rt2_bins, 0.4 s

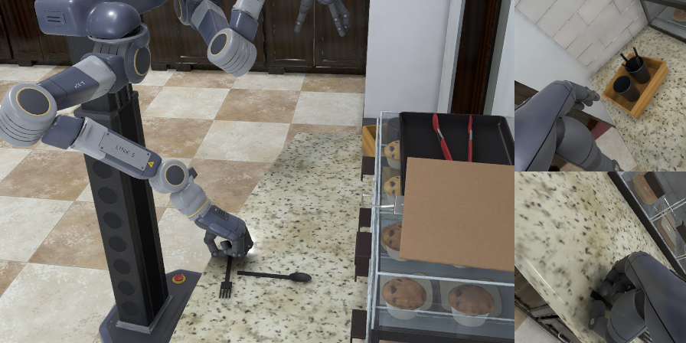R 365 -364 -3, 5 -13 -99, 96 28 1, 1, tips 17 35 107, 18 58 108, 6 43 74, -10 40 66, -21 39 59. L 441 165 346, 0 0 -100, -100 0 0, 96, tips 15 12 123, 21 -106 124, 4 -106 125, -12 -107 122, -28 -104 102. Camera 774 -1331 852, -28 81 -52, 95 30 -4

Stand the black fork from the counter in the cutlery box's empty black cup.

0 128 128 135 128 128 128 255 128 130 127 129 127 126 128 128 124 128 128 125 129 128 126 128 128 128 128 128 128 0 128 128 128 128 128 128 128 128 128 128 128 128 128 128 128
